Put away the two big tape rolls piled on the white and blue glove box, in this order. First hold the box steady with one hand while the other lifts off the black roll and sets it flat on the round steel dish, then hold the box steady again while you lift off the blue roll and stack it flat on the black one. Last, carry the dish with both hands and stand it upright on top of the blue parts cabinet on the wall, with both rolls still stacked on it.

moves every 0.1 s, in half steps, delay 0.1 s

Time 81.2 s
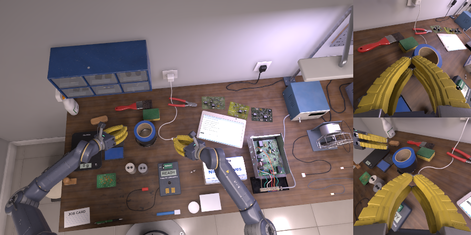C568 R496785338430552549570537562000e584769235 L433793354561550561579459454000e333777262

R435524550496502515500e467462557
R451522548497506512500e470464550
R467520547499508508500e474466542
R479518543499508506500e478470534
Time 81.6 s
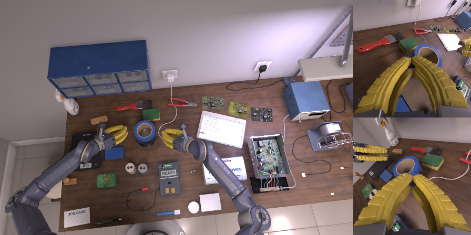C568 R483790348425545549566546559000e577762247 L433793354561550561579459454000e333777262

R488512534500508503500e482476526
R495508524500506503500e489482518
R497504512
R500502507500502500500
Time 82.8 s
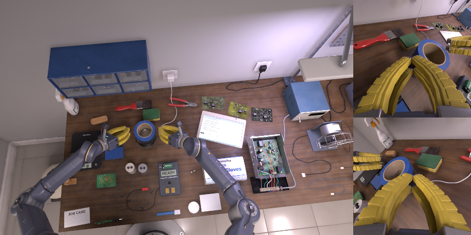C568 R479801356426544552568548556000e567762253 L435801356561550561579459454000e336782261

R491558504 L510558503
R494552502 L510554500
R493550500 L507548500
R493540500 L506540501
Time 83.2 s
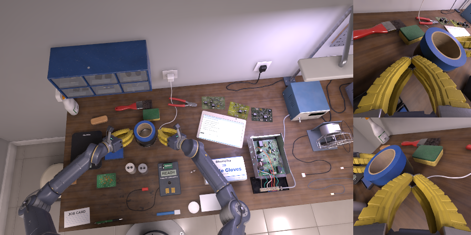C568 R477815357426544552568548556000e560770252 L437815357562550561579459454000e341788258

R490530500 L507530500e509508498
R491516502 L510516500
R490506500 L512504499
R487498499 L512500499
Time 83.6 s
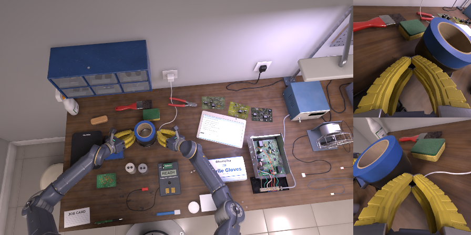C568 R475821358427543552568548556000e555774251 L439820357562550561579459454000e343790258

R484500499 L514500499
R479500498 L519500499
R474500499 L522500499
L522500499
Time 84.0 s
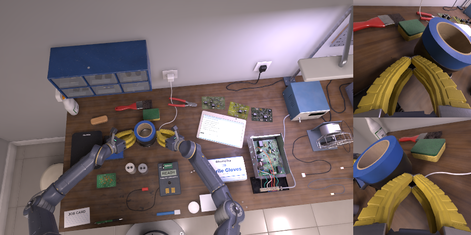C568 R475821358427544553569547555000e555774252 L440820357561550561579459454000e345791258

hold
hold
R473488497 L520488500
R473474497 L520474500
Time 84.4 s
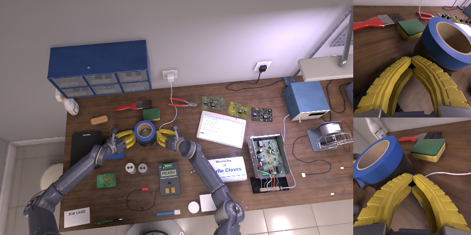C568 R475821358427544553569547555000e555774252 L440820357561550561579459454000e345791258

R473458497 L518458501
R472450499 L517450500
R472444499 L517444500
R473442497 L517444500
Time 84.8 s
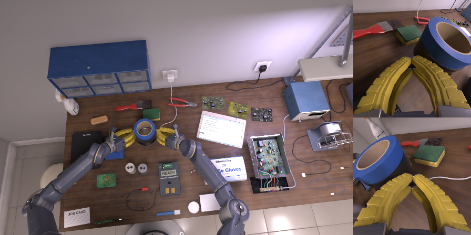C568 R475814358427544553569547555000e559769253 L441814357561550561579460454000e344790260

R472448496 L517450500
R473460497 L517460500
R473474497 L517476500
hold
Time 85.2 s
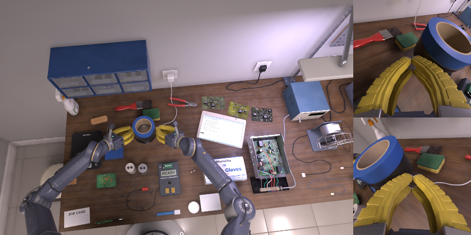C568 R475804358427544553569547555000e563763255 L441804357561550561579460454000e342787262

hold
hold
R472482499501500502500 L517482500502502499500
R472466499501502502500 L517466503502504499500
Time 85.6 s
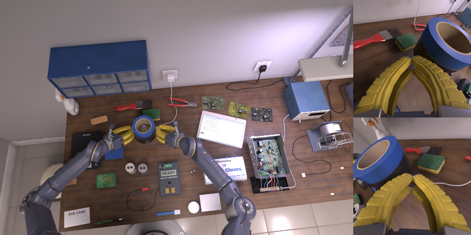C568 R475803358427544553569547555000e564762255 L441803357561550561579460454000e342786263

R472450499500502503500 L516450505499504498500e497476532
R473442497500502503500 L516444505499506498500
R473432497500504500500 L518432507500506500500
R473424497500506500500 L518424507500506500500
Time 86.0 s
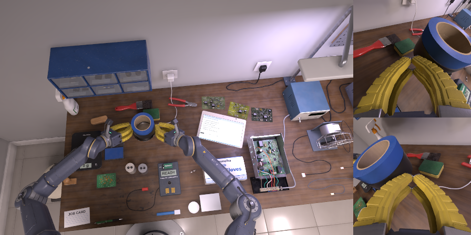C568 R475794358429543556570547553000e567756257 L441793358563550559578460451000e339781267

R472414499500506503500 L516416508500508500500
R472408499500506503500 L516412508500508500500
R472404499500506503500 L518408507500508500500
R472402499500506503500 L518406507500508500500
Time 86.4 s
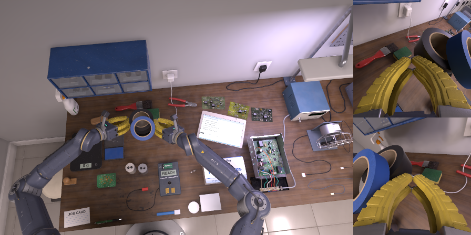C568 R475776358433543560573547548000e572744259 L440776360565551556576461448000e337771275

R472404499501508502500 L517406510500510500500
R473404500501508502500 L519408509500510500500
R473404500500506503500 L518408507501508502500
R473402500500506503500e489448518 L518410507501508502500
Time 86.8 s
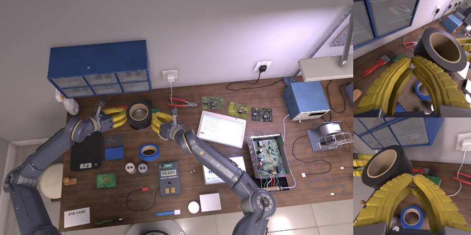C568 R474757358437543564576548543000e574736260 L441756363568552552573462443000e336760284

R472402499501508502500e487444519 L518408507502508499500
R473402500501508502500e484444519 L519408506502510499500
R473404500501506502500e483444517 L519410506500510500500
R473404500501506502500e481442519 L519410506500508500500
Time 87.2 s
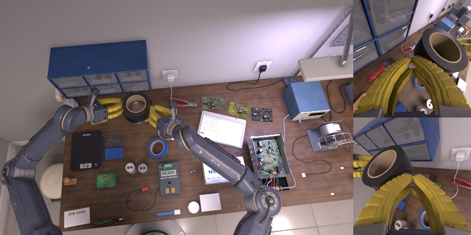C568 R474738358441542569579549538000e575725262 L441737365570553548570463439000e338750292

R473404500501506502500e479440518 L518410504500508500500
R473404500501508502500e477436517 L518410504501510502500
R472404503501508502500 L520410507501510502500
R473404507501508502500 L520410510500510500500
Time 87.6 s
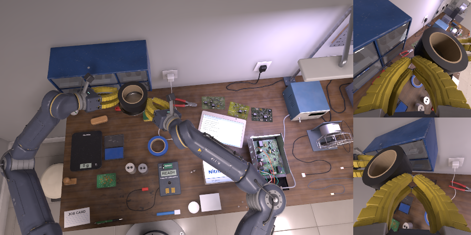C568 R473719358445542572581549533000e574712264 L440718367572553544567464435000e342739300

R473408517501508502500 L520414520500510500500
R471416531501510502500 L518422534501510502500
R470428550501510502500 L518434554501510502500
R469444563503510500500 L517448567500512500500
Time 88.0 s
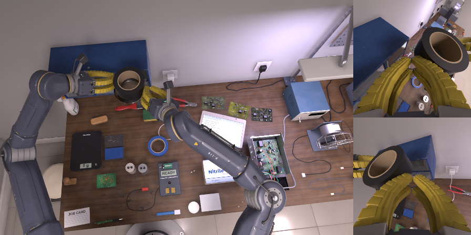C568 R472701363450541576582550527000e569700266 L440700374574554540563465430000e348728307

R469466575503510500500 L515468578500510500500
R469480583503508500500 L515484584501508502500
R470494587503508500500 L516496585501508502500
R470502587503506500500 L516504583501506502500
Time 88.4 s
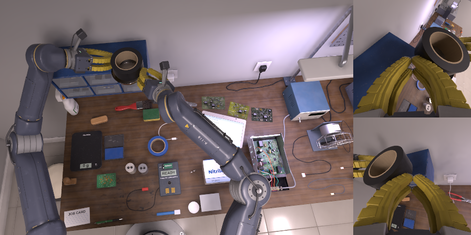C568 R470695379456541580584550521000e556695271 L439694393576555534558466426000e359718314

R469506580501506502500 L516508575503504500500
R469504570501506502500 L517506567503504500500
R471502561503504500500 L518504559501504502500
R472502553503504500500 L520502547500504500500
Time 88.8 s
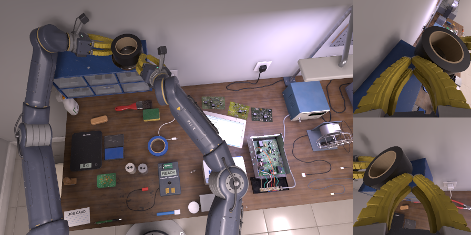C568 R469696393459541581585551517000e540695276 L438696408577555532556467424000e370710320

R474502542 L520502537
R472500533 L520500527501502502500
R474498519 L521498512
R476498508
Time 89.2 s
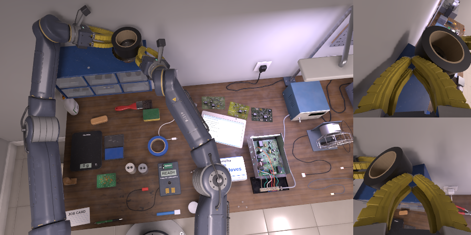C568 R468697403461540582585551516000e527695278 L437697418577556531554468423000e381701322

hold
hold
R476496488 L524496482
R478496474 L525494467499500498500
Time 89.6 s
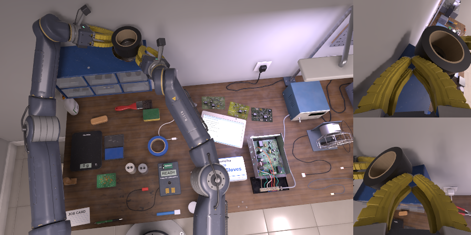C568 R468697403461540583585551516000e525695278 L437697418577556531555468423000e381701322

R482494461500498497500 L526492451499498498500
R481494454499496498500 L526492441499498498500e457552489
R483492443499494498500 L525494429499498498500
R484494435499494498500 L527492418499498498500
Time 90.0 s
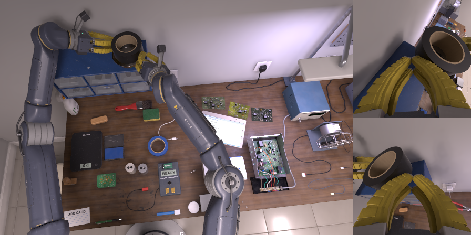C568 R469696396461541583585550516000e537695276 L438696411576556533557468424000e373708320

R484492425498494497500 L527492408499496498500
R485492419498494497500 L525492402499496498500
R485496416498494497500e553478478 L526500397499496498500
R485506416498492497500 L524508398499494498500
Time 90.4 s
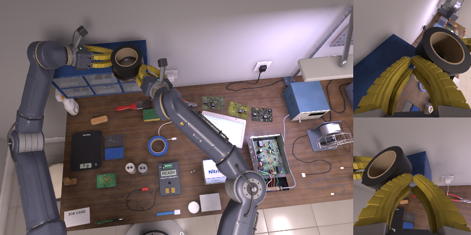C568 R471695378460542581586548518000e552693272 L439694392575555537561467427000e360717315

R482522421498490497500 L521526400499492498500
R480542433496488495500 L517542408499492498500e457548469
R476562451498488497500 L513564426499492498500
R473576470498488497500 L510580446497490500500
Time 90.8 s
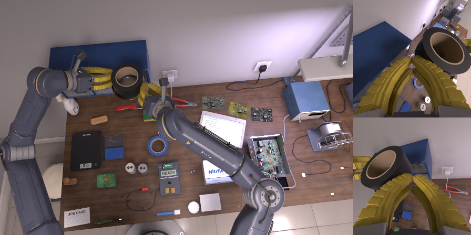C568 R472701362457544578586546522000e565693267 L439700374572554544566467432000e349725308

R469586488498488497500 L508590467497490500500
R466588501498488497500 L505594479499492498500
R465590506498490497500e481552514 L503596488499492498500
R466590508498490497500e479550513 L504594489499492498500
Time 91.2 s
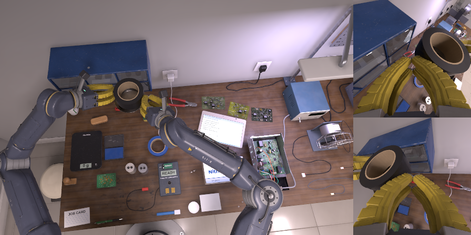C568 R470720360452547574585544527000e568704267 L436719369568554549571466438000e339735299

R466590508500490497500e477552512 L506594491499490498500
R464590509500490497500 L504594492499490498500
R464588509500492497500 L504594492498490501500
R463588507500492497500 L504594492498490501500
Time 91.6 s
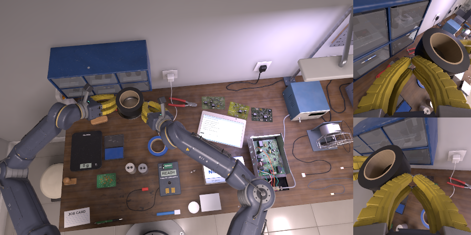C568 R468739362450549571585542531000e567715268 L433738368565554554575465444000e334744291

R463588507500490497500 L504594492499490498500
R463588507500490497500e467546509 L503594490499490498500
R463586507500490497500 L503594490499490498500
R463586507500490497500 L504592492499490498500
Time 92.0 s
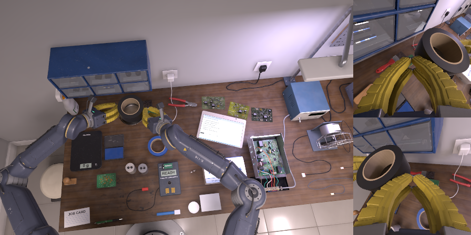C568 R465758364447550568584540535000e563726268 L431757367560554559580465450000e330751283

R462588506500490497500 L504592495499490498500
R462588506500492497500 L504592495499490498500
R461584504500492497500e458542506 L505590494499490498500
R462582503500492497500e458536506 L505588494499490498500
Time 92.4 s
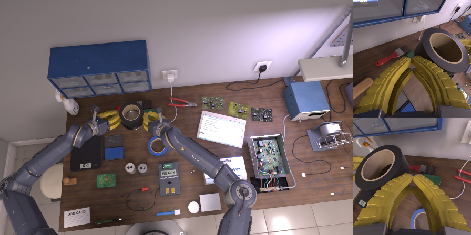C568 R463777366445552565584538539000e558736268 L428777367556554563583465457000e330761276

R464574502502492499500e459536505 L506580495500492500500
R466568501502494499500e460538502 L509572496502494499500
R467562499502496499500e461536501 L510564497
R469558498502498499500 L513560498499498498500
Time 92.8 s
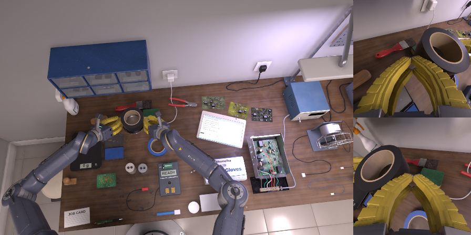C568 R461794367444554563583536542000e553743268 L426793366553553566585465461000e332771269

R470556497 L516558498
R472554496502500499500 L516558498
R472554496500500497500 L516556498
R472550496 L516552498
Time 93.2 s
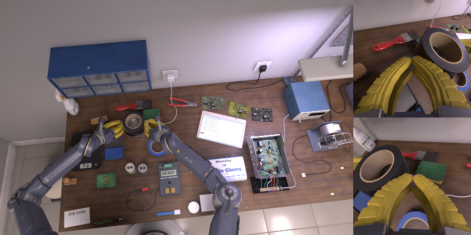C568 R461805367446554564584535542000e549751267 L426805366552554566585465462000e334777265

R472544496500500500500 L517546500
R472534496 L517536500500500497500
R472526496500500500500 L517526500
R472518496 L517518500
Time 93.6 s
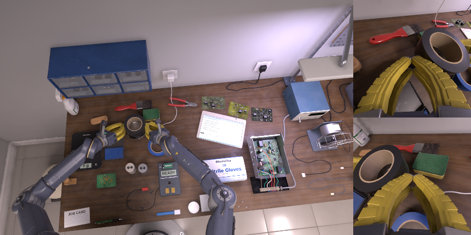C568 R461816367447555564585534541000e545757265 L426816366552553566585464462000e337782263

R472512496e478508501 L517514500
R473510497e480506503 L519512499
R473508497501500502500e480508503 L519510499
R473508497 L516510498
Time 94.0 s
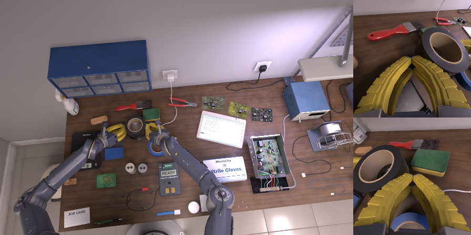C568 R461819367448556565585533540000e543759265 L426819366552553566585464462000e338784262

R478502497 L512506499
R485500496500498500500 L507502500
R490500497 L502500499
R496500498 L497500500
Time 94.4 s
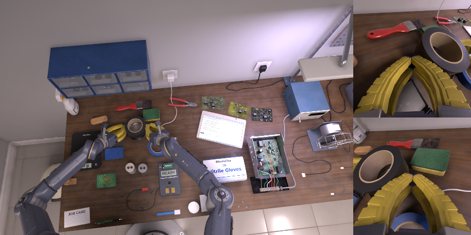C568 R461820367448555565585533540000e543759265 L425820366553553566585464461000e338784261

R500500497 L493500500
R506498498 L490498500
R510488500 L487486499
R512472499 L487474499
